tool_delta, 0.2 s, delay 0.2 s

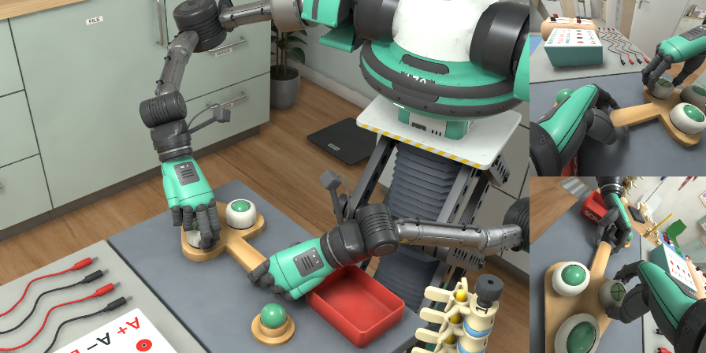R -107 724 851, 0 100 0, 46 0 -89, 47, tips 15 14 124, 25 77 125, 5 76 125, -9 40 59, -21 40 53. L 8 750 778, -41 74 53, 79 0 61, 20, tips 15 -22 124, 15 -69 125, 7 -45 63, -10 -41 57, -22 -41 51. Base. Camera 767, 1 58 81, 100 -1 0

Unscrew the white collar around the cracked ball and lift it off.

R501499500500500402485t501531493i498481496m500483495r499501498l500501498 L499500501500500500485t502470490i505530489m500500500r499499499l500500500 B500500500
